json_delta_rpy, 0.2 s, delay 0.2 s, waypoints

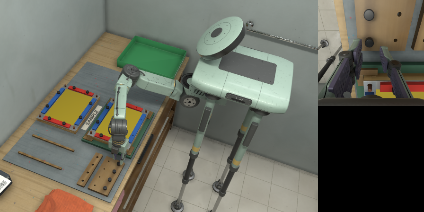R 443 471 78, 0 -1 -100, 100 -1 0, 31. Base. Camera 57 1330 1457, 17 -67 -72, -94 -34 10

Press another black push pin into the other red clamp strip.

{"arm": {"position": {"x": -3.3, "y": 5.8, "z": -3.8}, "rotation": {"roll": 0.3, "pitch": 0.3, "yaw": 0.5}}, "base": {"forward": -0.7, "left": 0.7, "turn_left": 0.0}}
